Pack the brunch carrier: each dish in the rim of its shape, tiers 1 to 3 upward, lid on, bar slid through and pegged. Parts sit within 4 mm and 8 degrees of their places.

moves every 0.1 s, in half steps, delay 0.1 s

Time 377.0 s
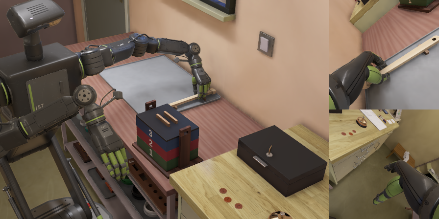C532 R459711503500600501564501423096t515488623i521606624m504606625r487607622l472604602e373688501 L539773711493600498449499586014t516466624i521436627m504437626r490460566l479461559e467704709

L497468498
L496462499
L496466499
L497476498
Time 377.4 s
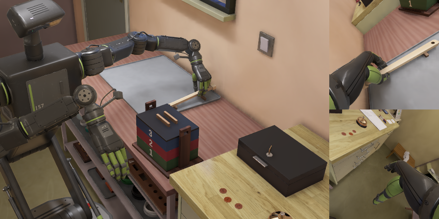C532 R459711503500600501564501423096t515488623i521606624m504606625r487607622l472604602e373688501 L539768711493600498449499586014t516465624i521436627m504437626r490460566l479461559e465702710

L498486499
hold
hold
hold
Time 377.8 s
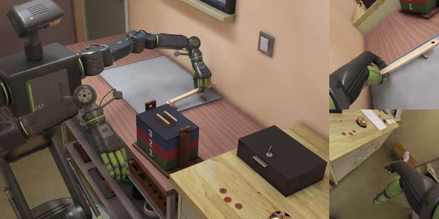C532 R459711503500600501564501423096t515488623i521606624m504606625r487607622l472604602e373688501 L540765711493600498449499586014t516465624i521436627m504437626r490460566l479461559e465701711

R498494499 L497492498
R498484499e503484502 L497480498e504484498
R496468499e502468501 L496466499e504466498
R496454499e502456501 L496452499e504458498
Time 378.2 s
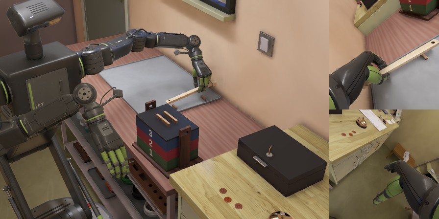C532 R459709503500600501564501423096t515488623i521606624m504606625r487607622l472604602e373687501 L539762711493600497449499586014t516465624i521436627m504437626r490460566l479461559e465700711

R498446499e505450504 L497444498e501456498
R498446499e505450504 L498444499e504454498
R497456500e503458502 L497456500e504460498
R497466500e503466502 L496466499e504468498
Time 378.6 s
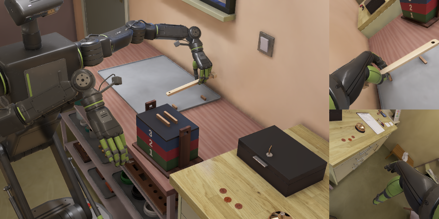C532 R459698503500600501564501423096t515488623i521606624m504606625r487607622l472604602e373676502 L540751711493600498449499586014t516465624i521436627m504437626r490460566l479461559e464689711

R497466500e503466502 L496464499e504468498
R497466498e503466502 L498462499e504468495
R497466498e502466501 L498464499e506466495
R497476500e502472501 L496474499e506468495
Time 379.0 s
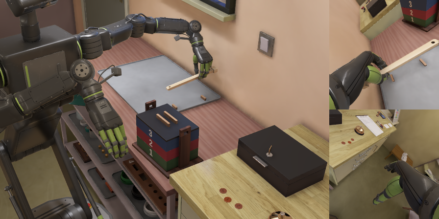C532 R459690503500600501564501423096t515488623i521606624m504606625r487607622l472604602e373669501 L540743711493600498449499586014t516465624i521436627m504437626r490460566l479461559e464682711

R497490500 L496488499
hold
hold
R496494502
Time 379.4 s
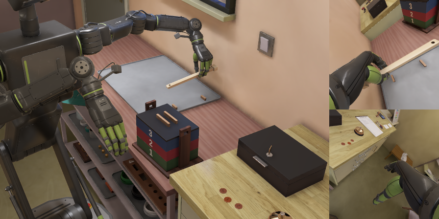C532 R459689503500600501564501423096t515488623i521606624m504606625r487607622l472604602e373665501 L540742711493600498449499586014t516465624i521436627m504437626r490460566l479461559e465678711

hold
L494496498
L487494491500502500500
L475494480500504500500
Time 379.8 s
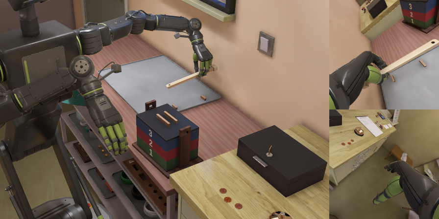C532 R459688503500600501564501423096t515488623i521606624m504606625r487607622l472604602e373665501 L539742710493600498449499586014t516465624i521436627m504437626r490460566l479461559e464678711

L460490463500506500500
L449486448498510499500
L441484435497514500500
L438482425497516500500
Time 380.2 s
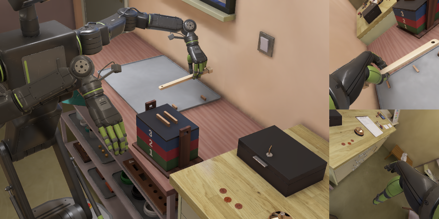C532 R459688503500600501564501423096t515488623i521606624m504606625r487607622l472604602e373665501 L530740701493600497454499589014t516465624i521436627m504437626r490460566l479461559e455676716

L440480419499520502500
L442480416499522502500
L445478416499524502500
L448478415496524502500
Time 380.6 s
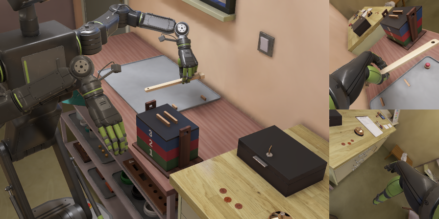C532 R459688503500600501564501423096t515488623i521606624m504606625r487607622l472604602e373665501 L518736683492600498469499595014t516465624i521436627m504437626r490460566l479461559e446673719

L451476415496524502500
L454476414499526502500
L455476413499528502500
L458474412499528502500
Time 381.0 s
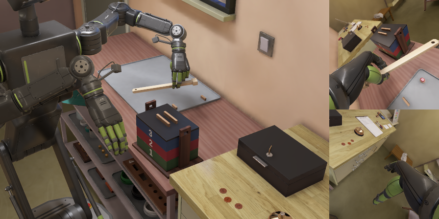C532 R459688503500600501564501423096t515488623i521606624m504606625r487607622l472604602e373665501 L508732664491600498488500599014t516465624i521436627m504437626r490460566l479461559e446671719

L462472410499528502500
L464474410498530503500
L468474408498532503500
L473476408499534502500
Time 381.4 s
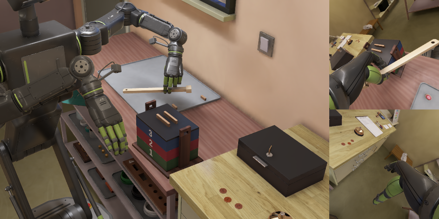C532 R459688503500600501564501423096t515488623i521606624m504606625r487607622l472604602e373665501 L500727643489599500511501599014t516465624i521436627m504437626r490460566l479461559e454670716

L477482409499534502500
L482486410499534502500
L488490412498534503500
L495494415498536503500
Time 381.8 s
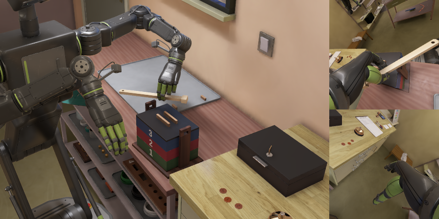C532 R459688503500600501564501423096t515488623i521606624m504606625r487607622l472604602e373665501 L496723623488599503536502593014t516465624i521436627m504437626r490460566l479461559e471670707

L502496420499536502500
L508496424499534502500
L517496429499534502500
L525496434500536500500
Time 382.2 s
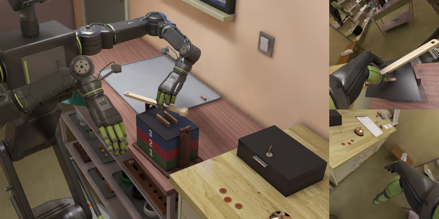C532 R459688503500600501564501423096t515488623i521606624m504606625r487607622l472604602e373665501 L498723606486599505560504580014t516465624i521436627m504437626r490460566l479461559e488671689

L537496443500536500500
L547496453500532500500
L552496466500526500500
Re502500501 L547496480500522500500e519496430
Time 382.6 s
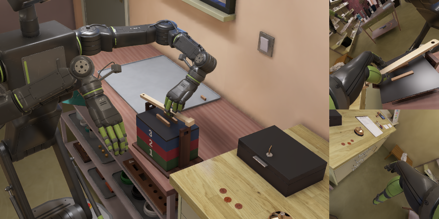C532 R459688503500600501564501423096t515488623i521606624m504606625r487607622l472604602e373665501 L508723594487599509578504562014t516465624i521436627m504437626r490460566l479461559e499672668

L535496493500514500500
L523496499501508498500
L510496503
hold
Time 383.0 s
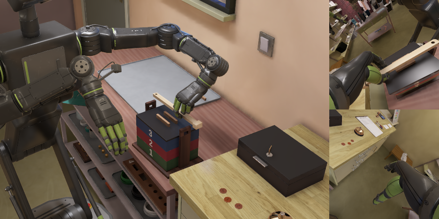C532 R459688503500600501564501423096t515488623i521606624m504606625r487607622l472604602e373665501 L516723592488599511584504554014t516465624i521436627m504437626r490460566l479461559e501672658

hold
hold
B503499500
B510498500
L497498498 B518497500
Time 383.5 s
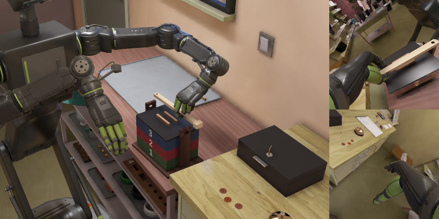C532 R459688503500600501564501423096t515488623i521606624m504606625r487607622l472604602e373665501 L516723592488599511584504554014t516465624i521436627m504437626r490460566l479461559e502672657

B527495500
B535494500
B541493501
B546492501
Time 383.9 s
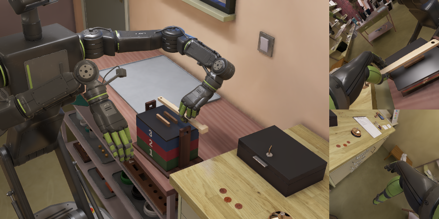C532 R464688493500600500564500423096t515488623i521606624m504606625r487607622l472604602e379665491 L521723582489599511584504554014t516465624i521436627m504437626r490460566l479461559e507672647

B549491501
B551491500
B551490500
B550491501
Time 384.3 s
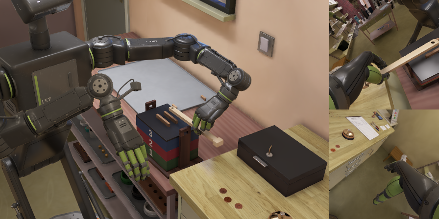C532 R476688474500600501564501423096t515488623i521606624m504606625r487607622l472604602e390665472 L532723563488599511584504554014t516465624i521436627m504437626r490460566l479461559e518672628

B547491501
B543492500
B537493500
B531495500
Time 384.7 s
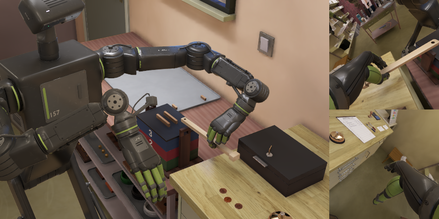C532 R487689455500600501564501423096t515488623i521606624m504606625r487607622l472604602e400665454 L543723545488599511584504554014t516465624i521436627m504437626r490460566l479461559e528672610

B523496500
B515497501
hold
hold
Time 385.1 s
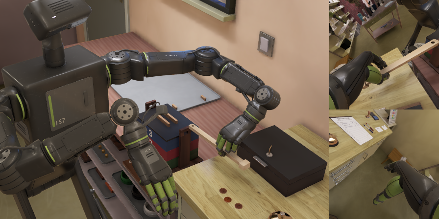C532 R492688446500600501564501423096t515488623i521606624m504606625r487607622l472604602e406665444 L549723535488599511584504555014t516465624i521436627m504437626r490460566l479461559e534672601

hold
hold
hold
hold
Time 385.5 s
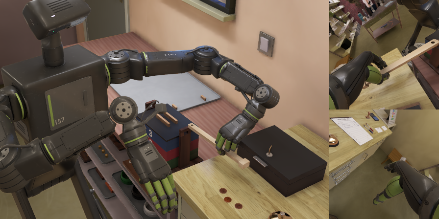C532 R491688447500600500564500423096t515488623i521606624m504606625r487607622l472604602e406665444 L548723536489599510584504555014t516465624i521436627m504437626r490460566l479461559e534672601

hold
hold
hold
hold
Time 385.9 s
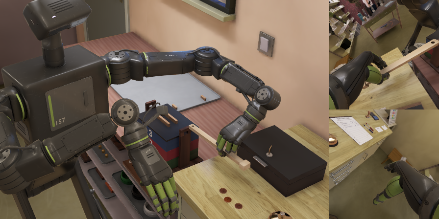C532 R492689446500600501564501423096t515488623i521606624m504606625r487607622l472604602e406665444 L549723535488599511584504555014t516465624i521436627m504437626r490460566l479461559e534672601

hold
hold
hold
hold
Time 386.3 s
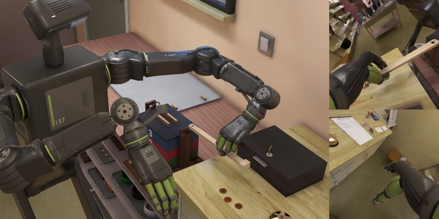C532 R492688446500600501564501423096t515488623i521606624m504606625r487607622l472604602e406665444 L548723536488599511584504555014t516465624i521436627m504437626r490460566l479461559e534672601

hold
L496494502
L497492500
L496500502
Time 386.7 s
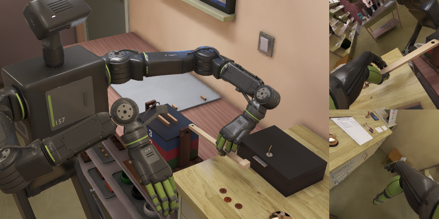C532 R492688446500600501564501423096t515488623i521606624m504606625r487607622l472604602e406665444 L548723536488599511584504555014t516465624i521436627m504437626r490460566l479461559e534672601

L496516502
L496536505499500502500
L496548505
L496546505
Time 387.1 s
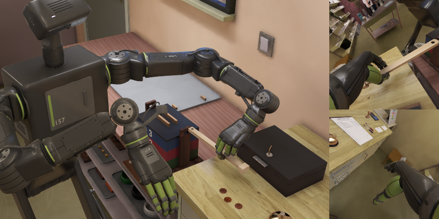C532 R492688446500600501564501423096t515488623i521606624m504606625r487607622l472604602e406665444 L548728536488599510584505554014t516465624i521436627m504437626r490460566l479461559e534673601

L496536502499498502500
L496520502
L496508502500500500500
hold
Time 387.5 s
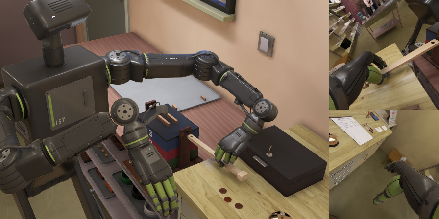C532 R492688446500600501564501423096t515488623i521606624m504606625r487607622l472604602e406665444 L548736537487599510583506555014t516465624i521436627m504437626r490460566l479461559e534676601

hold
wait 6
L494496505
L489496512
L488498513
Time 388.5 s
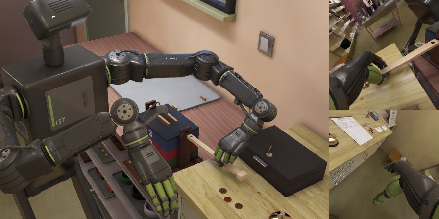C532 R492688446500600501564501423096t515488623i521606624m504606625r487607622l472604602e406665444 L548736538487599510583506555014t516465624i521436627m504437626r490460566l479461559e533676602

L488498513
hold
hold
L496496499
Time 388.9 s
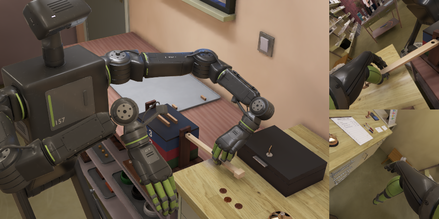C532 R492688446500600501564501423096t515488623i521606624m504606625r487607622l472604602e406665444 L546736540487599510583506555014t516465624i521436627m504437626r490460566l479461559e533676605

hold
hold
L495498504
L494498505
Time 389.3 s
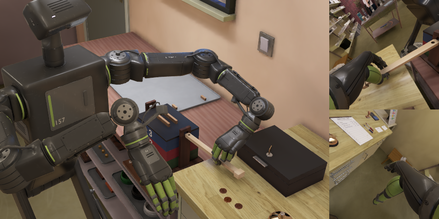C532 R492688446500600501564501423096t515488623i521606624m504606625r487607622l472604602e406665444 L546736540487599510583506555014t516465624i521436627m504437626r490460566l479461559e533676605

L492496507
L491496509
L491496509
L491498509
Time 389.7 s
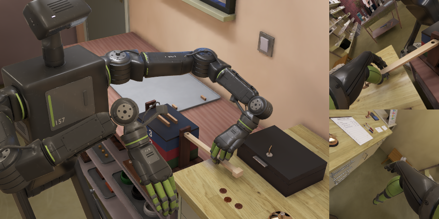C532 R492688446500600501564501423096t515488623i521606624m504606625r487607622l472604602e406665444 L545736541487599510583506555014t516465624i521436627m504437626r490460566l479461559e532676606

L491498509
L492496507
L492496507
L492496507
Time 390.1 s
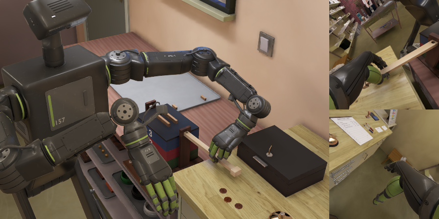C532 R492688446500600501564501423096t515488623i521606624m504606625r487607622l472604602e406665444 L544736543487599510583506555014t516465624i521436627m504437626r490460566l479461559e532676608

hold
hold
hold
L492498507
L487498515
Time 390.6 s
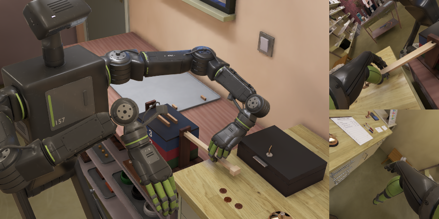C532 R492688446500600501564501423096t515488623i521606624m504606625r487607622l472604602e406665444 L543736544487599510583506555014t516465624i521436627m504437626r490460566l479461559e531676610

L477496528
L471496540
L466498547
L465498549
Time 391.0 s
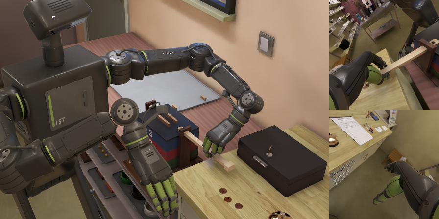C532 R492688446500600501564501423096t515488623i521606624m504606625r487607622l472604602e406665444 L538736551487599510583506555014t516465624i521436627m504437626r490460566l479461559e529675616

L463496547502500501500
L464496546
L464498546
L465498549
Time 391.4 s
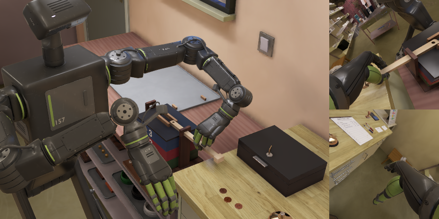C532 R492688446500600501564501423096t515488623i521606624m504606625r487607622l472604602e406665444 L531736561486599510583506555014t516465624i521436627m504437626r490460566l479461559e524673627

L466496547
L465496544
L470496538
L478498531
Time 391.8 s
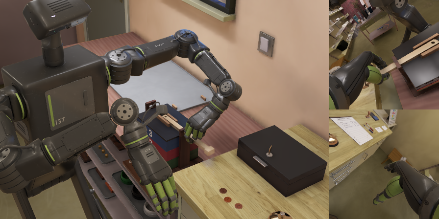C532 R492688446500600501564501423096t515488623i521606624m504606625r487607622l472604602e406665444 L523735571486599510583506555014t516465624i521436627m504437626r490460566l479461559e517671637

L483498520
L490498510
L495498504
hold
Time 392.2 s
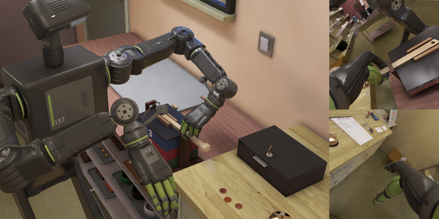C532 R492688446500600501564501423096t515488623i521606624m504606625r487607622l472604602e406665444 L521735575486599510583506555014t516465624i521436627m504437626r490460566l479461559e513669641

L497496500
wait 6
L497498500t498499500i500501500m500501500
Lt499500500
Lt500501500i500499500m500499500
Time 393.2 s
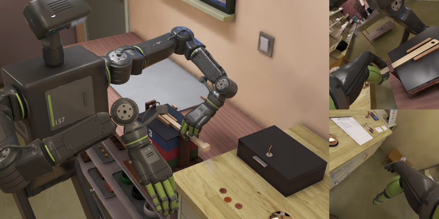C532 R492688446500600501564501423096t515488623i521606624m504606625r487607622l472604602e406665444 L521735575486598510583506555014t516466625i521435627m504437626r490460566l479461559e513669641

Lt500502500i500497500m500497500
Lt500504500i499495500m500495500
Lt500516499i500487499m500486499
Lt500514499i501490498m501490499
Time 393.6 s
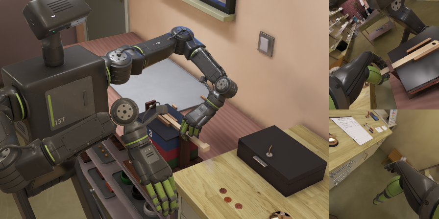C532 R492688446500600501564501423096t515488623i521606624m504606625r487607622l472604602e406665444 L521735575486598510583506555020t516469625i521433627m504434626r490460566l479461559e513669641

Li502494499
Lm502500500
Li502501500
Li501501500
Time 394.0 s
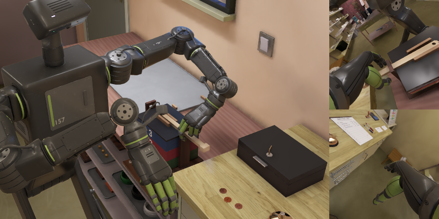C532 R492688446500600501564501423096t515488623i521606624m504606625r487607622l472604602e406665444 L521735575486598510583506555043t515482624i523423626m505424625r490460566l479461559e513669641

L498498499
L501498496
L504498488
L510498480
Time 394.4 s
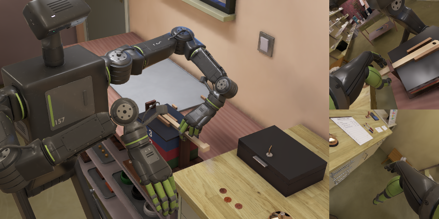C532 R492688446500600501564501423096t515488623i521606624m504606625r487607622l472604602e406665444 L521735575486598510583506555043t516483624i524424626m506425625r490460566l479461559e514670641

L517498470
L521498464
L523500462
L521500461
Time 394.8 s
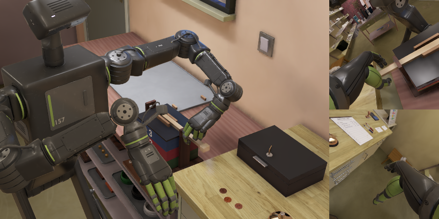C532 R492688446500600501564501423096t515488623i521606624m504606625r487607622l472604602e406665444 L525736568486598510583506555043t516483624i524424626m506425625r490460566l479461559e518671635

L521500461
L521502461
Re500500503 L520502463e523502462
L518500466
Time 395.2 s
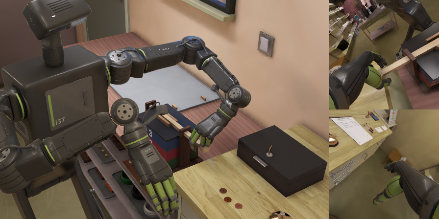C532 R492688446500600501564501423096t515488623i521606624m504606625r487607622l472604602e406665444 L531736560486598510583506555043t516483624i524424626m506425625r490460566l479461559e524674627

L513496475
L508498486
L503496492
hold
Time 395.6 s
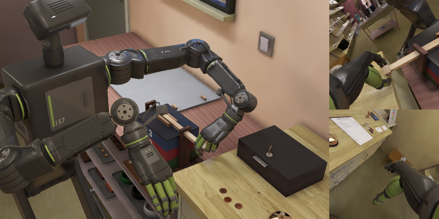C532 R492688446500600501564501423096t515488623i521606624m504606625r487607622l472604602e406665444 L535737554486598510583506555043t516483624i524424626m506425625r490460566l479461559e527674621

hold
L497498500
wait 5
L499498502
L500498503
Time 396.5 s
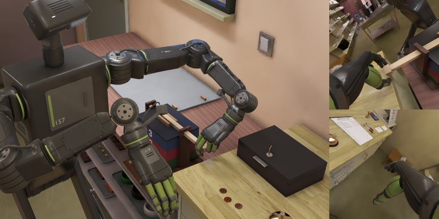C532 R492688446500600501564501423096t515488623i521606624m504606625r487607622l472604602e406665444 L535737554486598510583506555043t516483624i524424626m506425625r490460566l479461559e527674621

L502496504
L502496507
L502496507
L502498504
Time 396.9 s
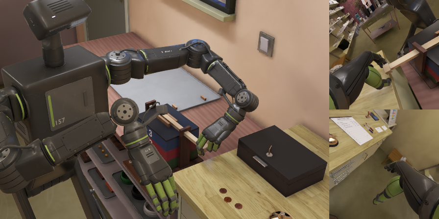C532 R492688446500600501564501423096t515488623i521606624m504606625r487607622l472604602e406665444 L536737555486598510583506555043t516483624i524424626m506425625r490460566l479461559e527674621

hold
hold
hold
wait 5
L500496493
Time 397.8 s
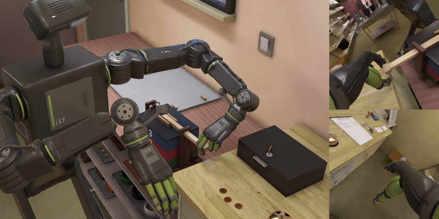C532 R492688446500600501564501423096t515488623i521606624m504606625r487607622l472604602e406665444 L537737555486598510583506555043t516483624i524424626m506425625r490460566l479461559e527674621

L502496484
L508498476
L515498476
L520498490
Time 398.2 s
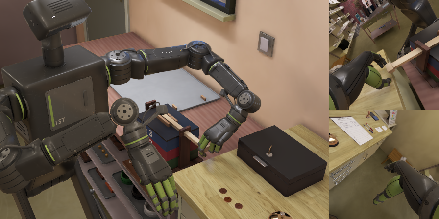C532 R492688446500600501564501423096t515488623i521606624m504606625r487607622l472604602e406665444 L538737552486598510583506555043t516483624i524424626m506425625r490460566l479461559e528675618

L523498509
L516496522
L506496526
L492498529
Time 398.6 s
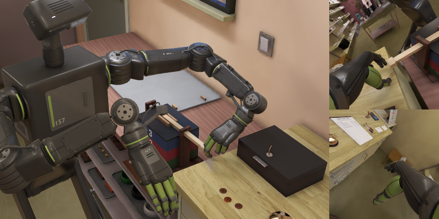C532 R492688446500600501564501423096t515488623i521606624m504606625r487607622l472604602e406665444 L543737553486598510583506555043t516483624i524424626m506425625r490460566l479461559e529675616

L480498527
L477496528
L476496530
L476498530
